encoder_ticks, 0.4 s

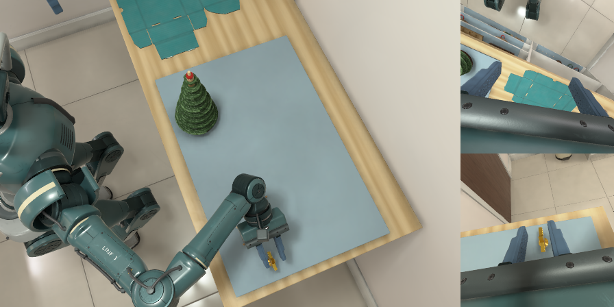R joints 126 76 -129 97 -127 108 114, 392 -607 101, -14 -75 -64, -98 19 0, 34. L joints 160 45 -110 102 -36 111 -121, 288 209 345, 0 0 -100, 0 100 0, 110. Torso joints 258. Base. Camera 259 -613 1116, 19 27 -94, 82 -58 0
3482,2908,580,3153,603,3282,3340,34,3869,2565,799,3210,1638,3315,668,110,258,0,0,2048

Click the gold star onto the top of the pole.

3465,2898,579,3143,611,3280,3363,22,3868,2565,799,3209,1638,3315,668,110,259,0,0,2048
